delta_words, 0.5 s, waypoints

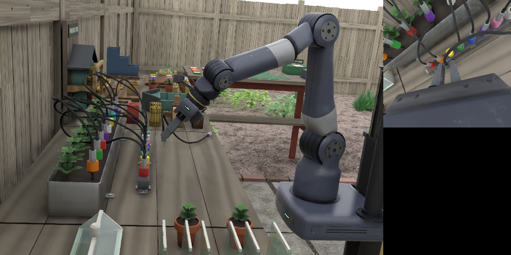R -47 337 1164, -60 80 2, 19 11 98, 15. Base. Camera 472, 2 26 97, 100 -7 0

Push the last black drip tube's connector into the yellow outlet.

R left 51 down 27 away 13 tipaway 7 ccw 6 tipleft 7 close 15 B500500500
